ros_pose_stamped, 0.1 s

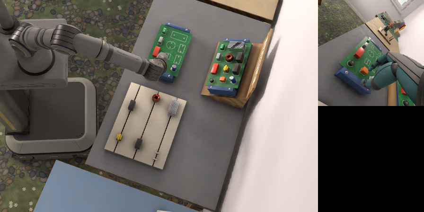R 555 -66 79, 1 1 -100, 46 89 1, 15, tips 12 20 105, 13 59 105, 5 36 61. Base. Camera 437 -818 1687, 6 34 -94, 100 -6 4
pose: {position: {x: 0.5551, y: -0.0663, z: 0.0792}, orientation: {x: 0.239, y: 0.971, z: 0.004, w: 0.005}}
gripper: {position: 0.0147}
thumb: {thumb_x: 0.0124, thumb_y: 0.0201, thumb_z: 0.1045}
index: {index_x: 0.0128, index_y: 0.0588, index_z: 0.1050}
middle: {middle_x: 0.0053, middle_y: 0.0361, middle_z: 0.0613}
base: {forward: 0.0000, left: 0.0000, turn_left: 0.000}

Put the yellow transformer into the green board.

pose: {position: {x: 0.5288, y: -0.1068, z: 0.0839}, orientation: {x: 0.335, y: 0.942, z: 0.003, w: 0.002}}
gripper: {position: 0.0145}
thumb: {thumb_x: 0.0125, thumb_y: 0.0201, thumb_z: 0.1046}
index: {index_x: 0.0127, index_y: 0.0586, index_z: 0.1050}
middle: {middle_x: 0.0048, middle_y: 0.0362, middle_z: 0.0620}
base: {forward: 0.0001, left: 0.0001, turn_left: 0.000}
